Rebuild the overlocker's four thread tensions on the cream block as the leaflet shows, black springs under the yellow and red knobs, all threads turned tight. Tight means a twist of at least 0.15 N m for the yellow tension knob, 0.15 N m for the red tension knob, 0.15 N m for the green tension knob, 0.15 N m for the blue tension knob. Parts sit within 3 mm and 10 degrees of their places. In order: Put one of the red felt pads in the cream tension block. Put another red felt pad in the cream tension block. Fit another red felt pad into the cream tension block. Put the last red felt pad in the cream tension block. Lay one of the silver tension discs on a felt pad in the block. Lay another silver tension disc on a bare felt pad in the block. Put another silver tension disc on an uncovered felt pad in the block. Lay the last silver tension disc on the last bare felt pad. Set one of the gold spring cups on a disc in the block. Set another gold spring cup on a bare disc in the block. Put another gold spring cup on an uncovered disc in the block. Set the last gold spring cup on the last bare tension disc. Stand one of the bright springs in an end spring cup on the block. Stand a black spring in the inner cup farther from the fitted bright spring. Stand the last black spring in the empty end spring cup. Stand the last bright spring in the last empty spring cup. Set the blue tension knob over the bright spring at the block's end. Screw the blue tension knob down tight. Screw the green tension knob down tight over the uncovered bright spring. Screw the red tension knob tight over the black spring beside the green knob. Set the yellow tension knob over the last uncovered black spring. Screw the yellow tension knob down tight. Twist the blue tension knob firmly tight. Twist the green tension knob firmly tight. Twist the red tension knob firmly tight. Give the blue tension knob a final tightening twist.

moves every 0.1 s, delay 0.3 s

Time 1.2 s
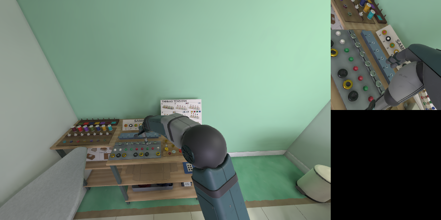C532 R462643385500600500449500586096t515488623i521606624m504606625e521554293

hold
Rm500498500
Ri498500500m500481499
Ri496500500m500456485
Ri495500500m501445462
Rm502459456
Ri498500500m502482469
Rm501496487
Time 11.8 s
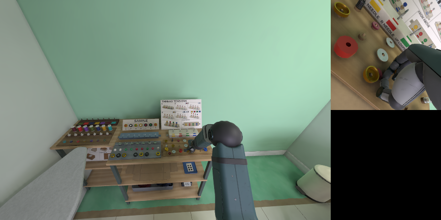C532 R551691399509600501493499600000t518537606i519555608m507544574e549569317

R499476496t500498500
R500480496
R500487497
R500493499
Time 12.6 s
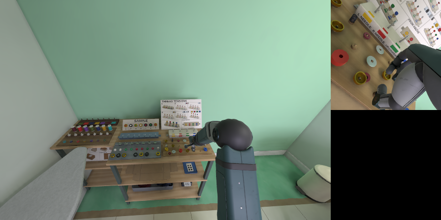C532 R551679397509600501493499600015t517526606i517568608m506544574e548561309

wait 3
R492500499500503503500
R483500498500506507500
R474500496500506508500
R467501495500505508500
R461500495500503508500
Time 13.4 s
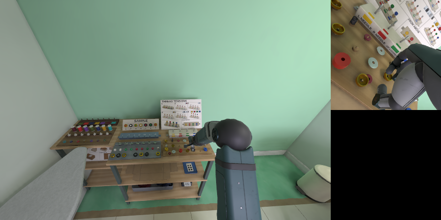C532 R547679397504600501498499600015t517526606i517568608m506544574e547561309

R457500495500501507500
R455500494500497505500
R455500493500494502500
R459500494500492501500
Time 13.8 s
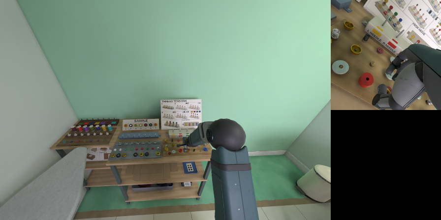C532 R530680394493600501503500600015t517526606i517568608m506544574e541560308

R464500495500493500500
R472500496500494500500
R480500497500496500500
R489500498
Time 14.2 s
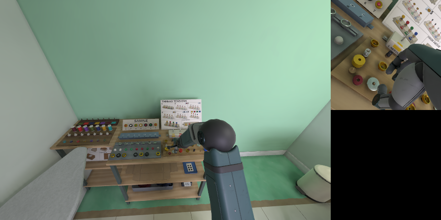C532 R515680392491600500494499600015t517526606i517568608m506544574e536560308

hold
hold
hold
R498508500
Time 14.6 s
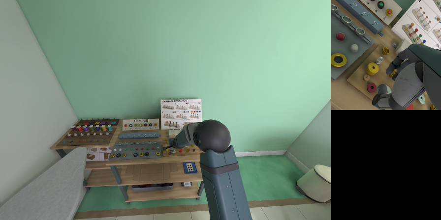C532 R508680391491600499489500599015t517526606i517568608m506544574e533561307

R498516500
R499521500
R499522500500500500500
R500519500
R500514500
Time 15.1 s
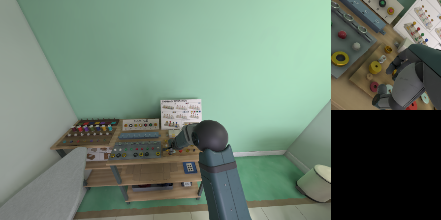C532 R507684391491600499489500599015t517526606i517568608m506544574e532564311

R500507500
hold
hold
R501500500t501505500i501495500
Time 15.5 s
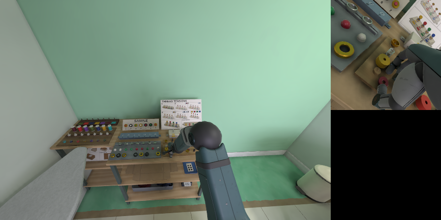C532 R507692391491600499489500599015t517526606i517568608m506544574e531568314

R502500500
Ri500495500
Rt500502500i500495500
Rt499500500i500499500
Rt499499499i500498499
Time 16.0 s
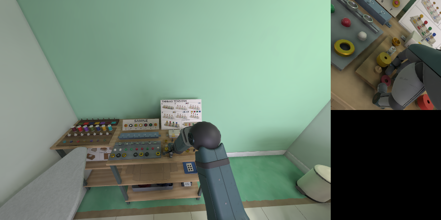C532 R508692391491600499489500599009t518530606i518564608m506544574e531568314

Rt500501498i501496497m500500497
Rt501503498i501495497
Rt500501499i500498499m500500497
Rt500503499i501496499m500500497
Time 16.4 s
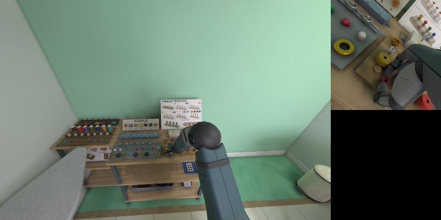C532 R508692391491600499489500599009t517530606i518563608m506544574e531568314

Rm500500497
R500496500t500503499m500500497
R500491500i501495498m500500497
R501483501m500500497
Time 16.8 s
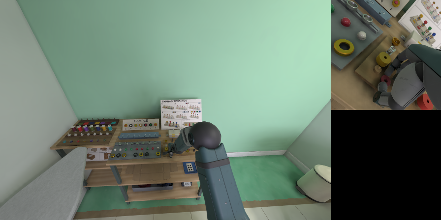C532 R508692391491600499489500599008t518530606i518562608m507544570e531568314

R503475505500501500500t500503498m500500497
R509472519500503500500m500500497
R515475532500504500500i500494497m500501498
R520482542500505500500m500501498
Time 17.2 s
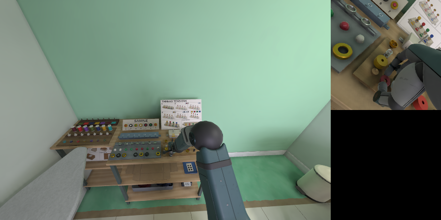C532 R508686391491600499489500599008t518530606i518562608m507544566e532564311

R523489547500506500500t499504498
R524492548500505500500
R524493548500505500500i501493497
R524494548501505500500t499505498
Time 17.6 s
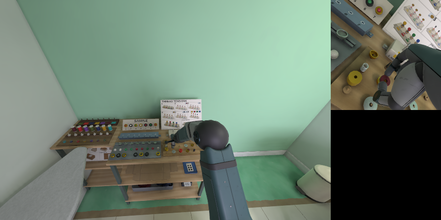C532 R514677406491600500496500600008t519530606i518562608m507545563e536567315

R524495547501504500500
R522495543501504500500
R519495537501503500500t500505497
R514496529501502500500
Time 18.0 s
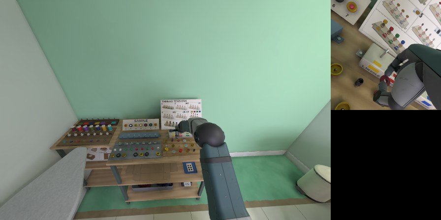C532 R523674425491600500503500600008t518530607i518562608m507545563e538575322

R510498520
R506499510501501500500
R502499503
hold
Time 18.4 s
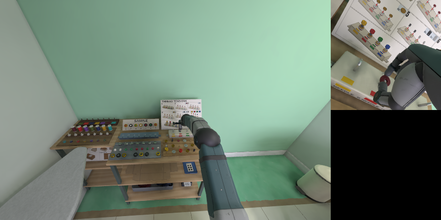C532 R531672442491600500508500600008t518530607i518563609m507545563e542590331

hold
R501502500
R501504500
R500507500
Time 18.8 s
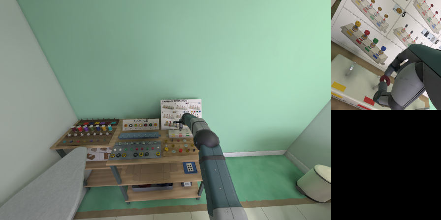C532 R532672444491600501508500600008t518530607i518563609m507545563e542591331

R500508500
R500509500500503502500
R501510500500507505500
R501511500501508506500
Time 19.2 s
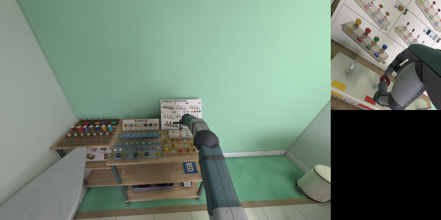C532 R532675444491600501508500600008t518530607i518563609m507545563e542592332

R501512499501508506500t500506498i502492496
R500513500
R500513500t499505498i501493497
R500508500t500504498i501494497
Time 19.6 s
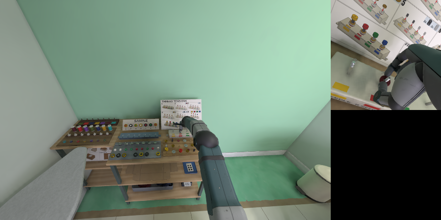C532 R532679444484599503518500598008t518531606i518562608m507545563e542593332

hold
Ri501494497
hold
Rt500503498i500495498
